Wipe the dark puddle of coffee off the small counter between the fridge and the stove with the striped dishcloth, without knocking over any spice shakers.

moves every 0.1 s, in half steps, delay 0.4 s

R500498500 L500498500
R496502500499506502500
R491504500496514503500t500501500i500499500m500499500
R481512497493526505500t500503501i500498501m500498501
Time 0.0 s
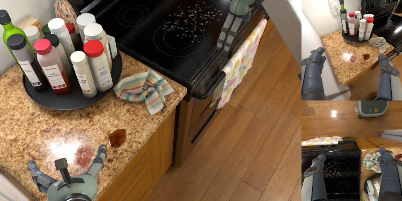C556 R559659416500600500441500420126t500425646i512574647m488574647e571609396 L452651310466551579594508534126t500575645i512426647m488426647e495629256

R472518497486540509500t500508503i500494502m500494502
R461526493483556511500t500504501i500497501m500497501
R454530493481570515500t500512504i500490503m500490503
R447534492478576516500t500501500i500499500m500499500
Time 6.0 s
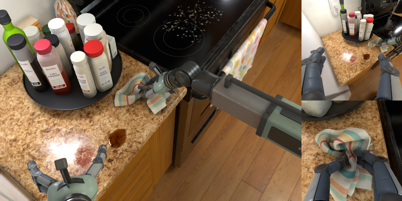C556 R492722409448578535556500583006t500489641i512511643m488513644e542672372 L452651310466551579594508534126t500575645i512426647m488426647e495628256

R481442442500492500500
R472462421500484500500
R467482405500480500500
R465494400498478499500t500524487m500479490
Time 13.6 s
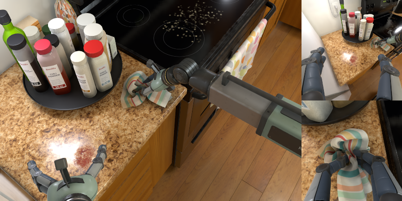C556 R490720411448578535556500583004t500489642i512510645m488511645e541671374 L452651310466551579594508534126t500575645i512426647m488426647e495628256

Rt500468503i500530501m500529501
Rt500480500i500517500m500516500
Rt500494500i500506500m500506500
Rt500501500
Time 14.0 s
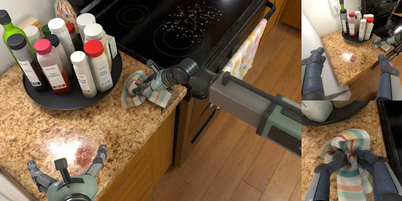C556 R490720411448578535556500583020t500481644i512519646m488519646e541671374 L452651310466551579594508534126t500575645i512426647m488426647e495628256

R505486496t500498500i500503500m500504500
R515468490
R525446484t500492500i500509500m500509500
R532432479i500507500
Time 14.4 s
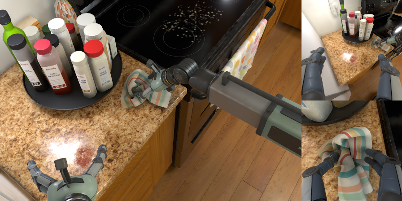C556 R490720411448578535556500583066t500457645i512540646m488540647e541671374 L452651310466551579594508534126t500575645i512426647m488426647e495628256

R539422473t500490500i500510500m500510500
R547420468t500491500i500509500m500509500
R557416462t500490500i500510500m500510500
R565412455t500488500i500512500m500512500
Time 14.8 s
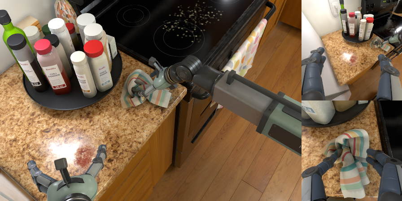C556 R493712408448578535556500583077t500452646i512547647m488547647e544664371 L452651310466551579594508534126t500575645i512426647m488426647e495628256

R570408454t500492500i500508500m500508500
R571410452t500489501i500513500m500513500
R563420459t500494500i500506500m500506500
R550436466t500490500i500510500m500510500
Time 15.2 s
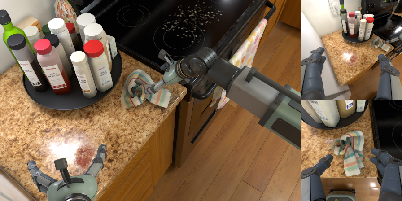C556 R501700403448577535556500583096t500443646i512556647m488556647e551656366 L452651310466551579594508534126t500575645i512426647m488426647e495628256

R532458479t500493499
R516478491
Rm500501500
R500498500
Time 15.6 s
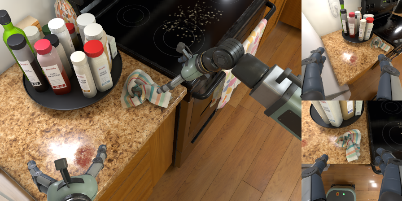C556 R514684395448577535556500583120t500431646i512568647m488568647e563643358 L452651310466551579594508534126t500575645i512426647m488426647e495628256

hold
hold
hold
hold
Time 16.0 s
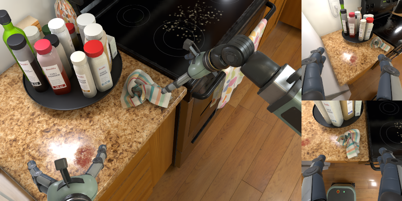C556 R517680393448578535556500583126t500425645i512574647m488574647e567639355 L452651310466551579594508534126t500575645i512426647m488426647e495628256

hold
hold
hold
hold
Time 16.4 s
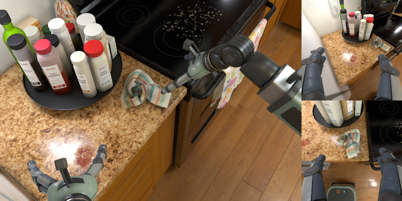C556 R516680393448578535556500583126t500425645i512574647m488574647e567639355 L452651310466551579594508534126t500575645i512426647m488426647e495628256

hold
hold
hold
hold
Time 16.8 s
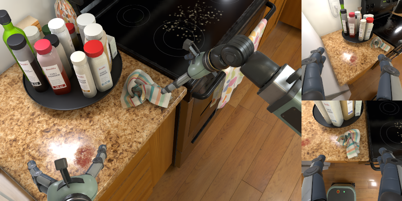C556 R516680393448578535556500583126t500425645i512574647m488574647e567639355 L452651310466551579594508534126t500575645i512426647m488426647e495628256

hold
hold
hold
hold
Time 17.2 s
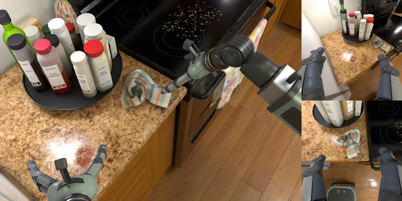C556 R516680393448578535556500583126t500425645i512574647m488574647e567639355 L452651310466551579594508534126t500575645i512426647m488426647e495628256

hold
hold
hold
hold
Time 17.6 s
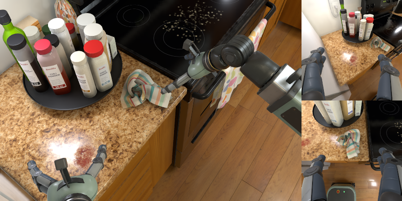C556 R516680393448578535556500583126t500425645i512574647m488574647e567639355 L452651310466551579594508534126t500575645i512426647m488426647e495628256

done
